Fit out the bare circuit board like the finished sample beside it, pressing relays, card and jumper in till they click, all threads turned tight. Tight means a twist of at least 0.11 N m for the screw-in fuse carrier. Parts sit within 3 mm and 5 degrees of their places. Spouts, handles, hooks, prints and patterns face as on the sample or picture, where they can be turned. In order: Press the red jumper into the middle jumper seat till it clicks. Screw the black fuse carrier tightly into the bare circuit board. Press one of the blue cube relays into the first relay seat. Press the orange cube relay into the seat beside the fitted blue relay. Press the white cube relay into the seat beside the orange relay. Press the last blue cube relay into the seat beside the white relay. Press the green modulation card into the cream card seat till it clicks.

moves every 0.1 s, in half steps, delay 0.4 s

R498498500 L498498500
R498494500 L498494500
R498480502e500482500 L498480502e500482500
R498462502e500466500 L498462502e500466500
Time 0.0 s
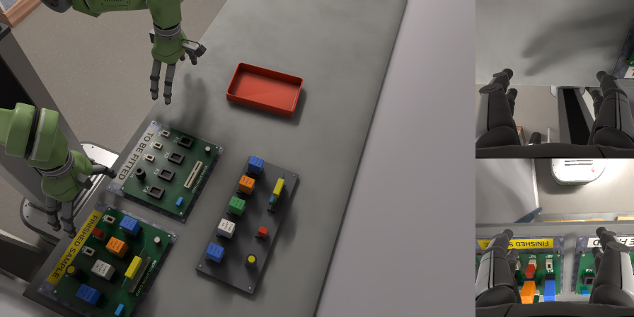C560 R426681328500600500539500592126t518426647i518574647m482574647r482426647e358639358 L466681416500600500461500408126t518574647i518426647m482426647r482574647e399640448

R498450502e502454500 L498450502e502454500
R498448502e502452500 L498448502e502452500
R498454502e500454500 L500454502e500454500
R500466500e500462500 L500466500e500462500
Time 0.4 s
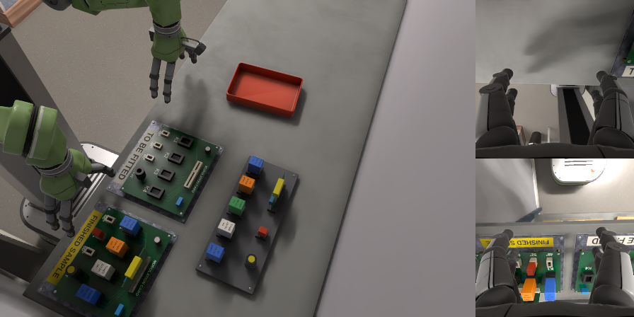C560 R426677328500600500539500592126t518426647i518574647m482574647r482426647e358636358 L466677416500600500461500408126t518574647i518426647m482426647r482574647e399636448

R500484500 L498484500
hold
hold
hold
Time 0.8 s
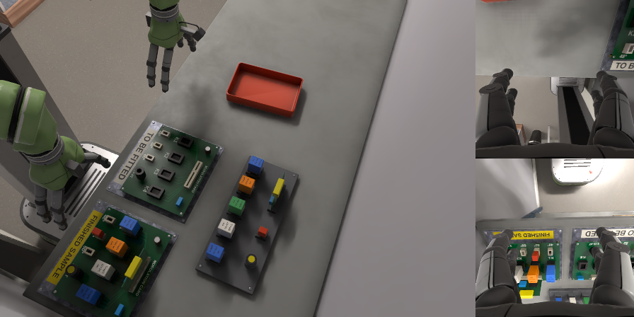C560 R426668328500600500539500592126t518426647i518574647m482574647r482426647e358626358 L466668416500600500461500408126t518574647i518426647m482426647r482574647e399627448

L498498502
Rt500503500i500498500m500498500r500502500
R510498500496506499500t500508500i500492500m500492500r500508500 L498496502
R527498496494516499500t500512500i500488500m500488500r500512500 L498494500
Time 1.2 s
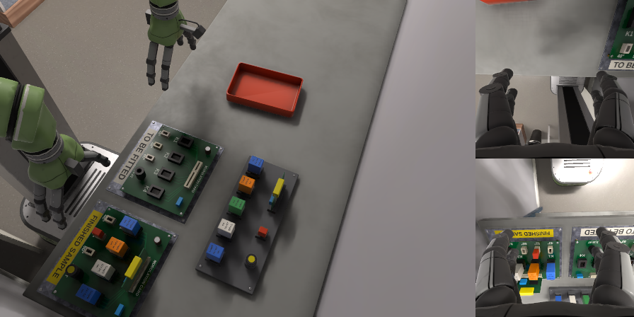C560 R426667328500600500539500592126t518426647i518574647m482574647r482426647e358626358 L466667416500600500461500408126t518574647i518426647m482426647r482574647e399626448

R550496494490528498500t500510500i500489500m500489500r500511500 L498492500
R568494493484538497500t500508500i500489500m500489500r500511500 L500490500
R587494490480546497500t500505500i500489500m500489500r500511500 L500490502
R597494490479552494500t500505500i500489500m500489500r500511500 L500490502
R603492491477556490500t500506500i500489500m500489500r500511500 L498488502
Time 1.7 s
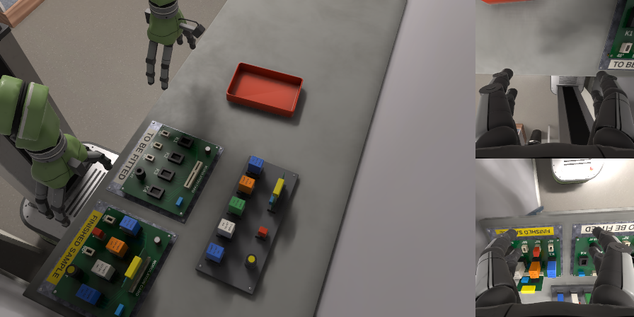C560 R430667328500600497546502589111t518437647i518563647m482563647r482437647e363627357 L465667416500600500461500408126t518574647i518426647m482426647r482574647e399626448

R601490490476556488500t500507500i500489500m500489500r500511500 L498486502
R601490492476554484500t500508500i500489500m500489500r500511500 L496488501
R599490492477554482500t500508500i500489500m500489500r500511500e585484504 L496488501
R599492492475554480500t500509500i500488500m500488500r500512500 L498488502
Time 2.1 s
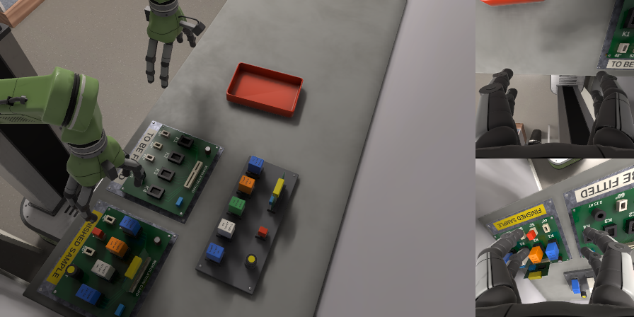C560 R449666325498599484573512567090t518444647i518550647m482550647r482450647e381628354 L466665415500600500461500408126t518574647i518426647m482426647r482574647e399624448

R596492494475552478500t500509500i500488500m500488500r500512500 L498488502
R590492497477546478500t500509500i500488500m500488500r500512500 L498488502
R578492497481538479500t500512499i500494499m500494499r500506499 L498490500
R555496497487528484500t500512499i500495499m500495499r500505499 L498492500
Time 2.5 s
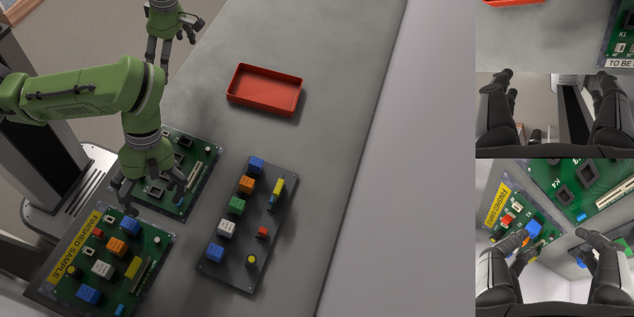C560 R470665322498595468594513531067t518454647i518537647m482537647r482463647e400624355 L466662416500600500461500408126t518574647i518426647m482426647r482574647e399623448

R535498498492518488500t500505500 L496492499
R514498498495508493500t500506498i500486496m500486496r500514496
Rt500501500i500499500m500499500r500501500 L496496499
Rt500504500
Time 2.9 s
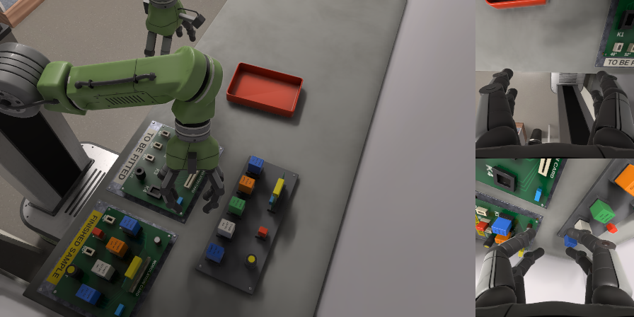C560 R488663321497589454600502499042t518468647i518525647m482525647r482475647e414618356 L466660416500600500461500408126t518574647i518426647m482426647r482574647e399621448

R496498499500500498500i500506502m500506502r500494502
Rt500508498i500489497m500489497r500511497
Rt500501500i500502500m500502500r500498500
Rt500499501 L496498501
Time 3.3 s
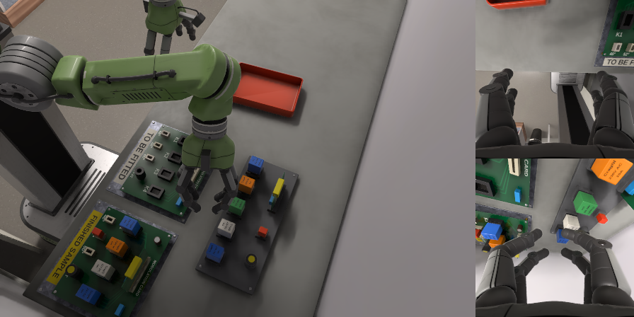C560 R491663321498588452600498493029t518473646i518519645m482519645r482481645e416618357 L466660416500600500461500408126t518574647i518426647m482426647r482574647e399621447

R496498499i500507502m500507502r500493502
hold
hold
hold
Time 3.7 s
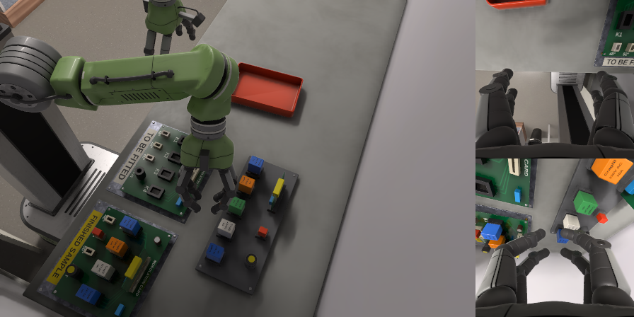C560 R492663321498588452600498493024t518478645i518519645m482519645r482481645e416618357 L466660416500600500461500408126t518574647i518426647m482426647r482574647e399621447

B502502498
B506509493
B513520485
B521530477
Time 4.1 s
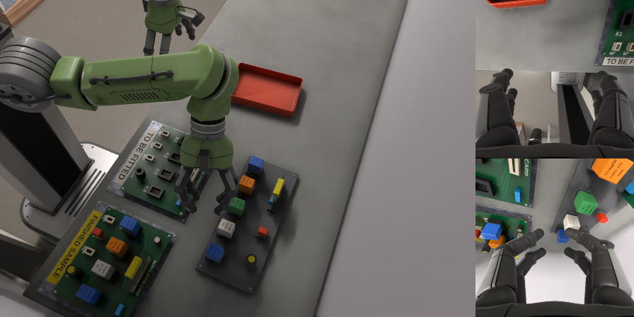C560 R491663321499588452600498493032t518476647i518524647m482524647r482476647e416618357 L465659416500600500461500408126t518574647i518426647m482426647r482574647e399621448

B528538470
B533545464
B537551460
B540554457
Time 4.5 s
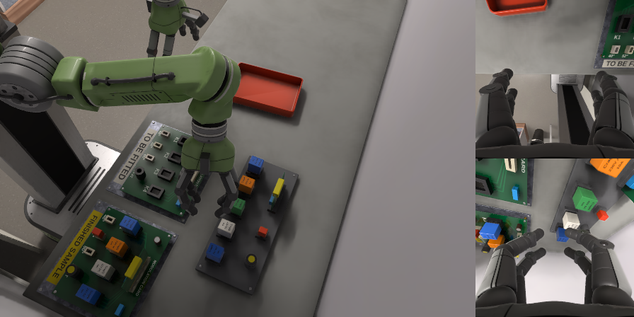C560 R494663319497588452599497488032t518476647i518524647m482524647r482476647e421618359 L473659415500600500457501410126t518574647i518426647m482426647r482574647e408621450

R496498499 B540553457
B539552458
B536549461
B532544465
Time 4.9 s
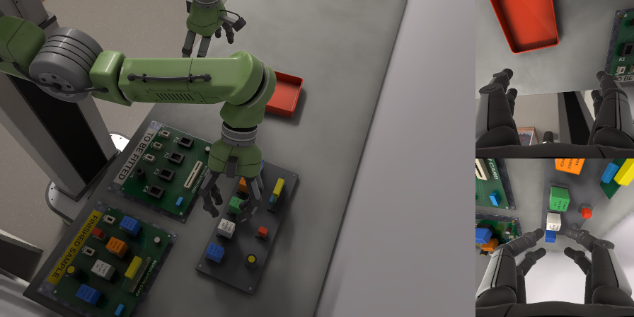C560 R505663317491588453598498478032t518476647i518524647m482524647r482476647e436618364 L494660415500600500448500415126t518574647i518426647m482426647r482574647e434621456

B527537470
B520528477
B513519485
B506508494
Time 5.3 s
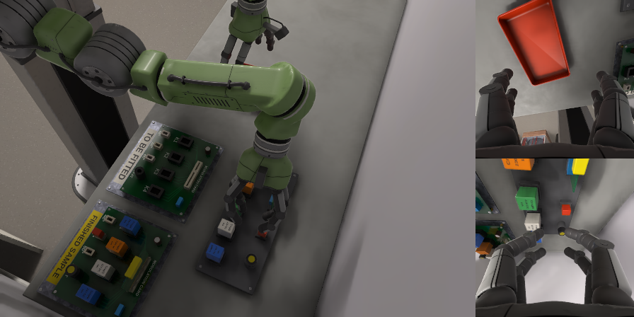C560 R516663313486588454594498467032t518476647i518524647m482524647r482476647e451618367 L516660411500600500438500421126t518574647i518426647m482426647r482574647e460621459

hold
hold
hold
hold
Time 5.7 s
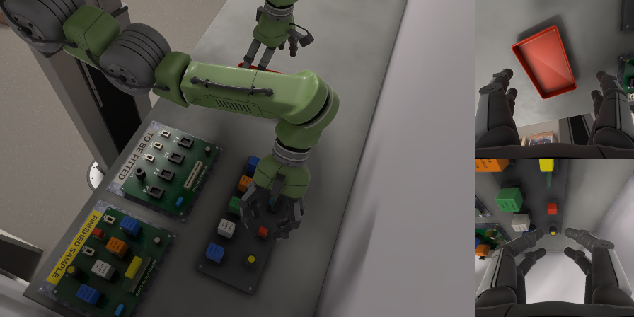C560 R520663310483588455593498462032t518476647i518524647m482524647r482476647e458618368 L525660409499600500435500424126t518574647i518426647m482426647r482574647e471621459

hold
hold
hold
hold
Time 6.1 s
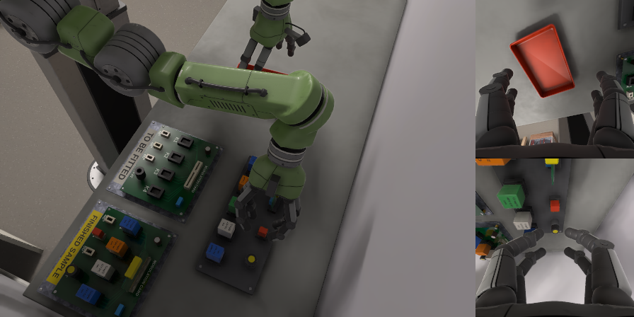C560 R518663310484588455593498462032t518476647i518524647m482524647r482476647e458618368 L523659408500600500435500424126t518574647i518426647m482426647r482574647e471621459

hold
hold
hold
R498506500
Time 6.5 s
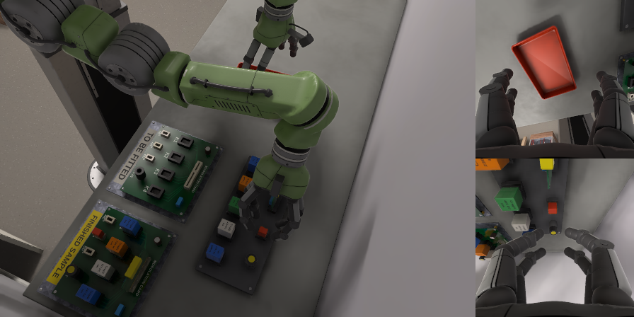C560 R519663310484588455593498462032t518476647i518524647m482524647r482476647e458618368 L524660409500600500435500424126t518574647i518426647m482426647r482574647e471621459

R498532498
R498556500
R498556500
R498538502
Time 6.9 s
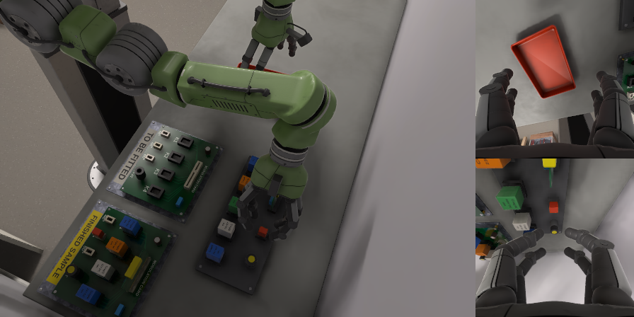C560 R519664310484588455593498462032t518476647i518524647m482524647r482476647e458618368 L524659409500600500435500424126t518574647i518426647m482426647r482574647e471621459

R496520501
R496508501
hold
hold
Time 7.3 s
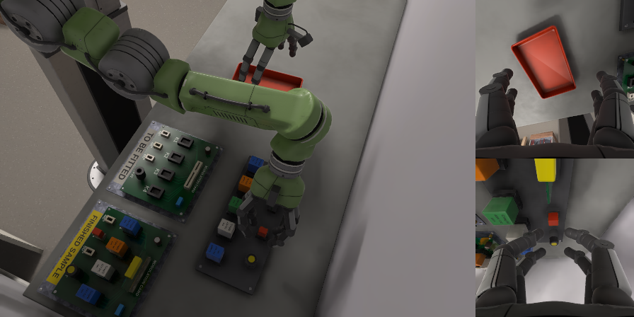C560 R519674310483588455593498462032t518476647i518524647m482524647r482476647e458621368 L524659409500600500435500424126t518574647i518426647m482426647r482574647e471621459

hold
R498510502500500502500t500505500i500495500m500495500r500505500
R497518504499502504500
R497518504t500505500i500495500m500495500r500505500
R498510502t500505500i500495500m500495500r500505500
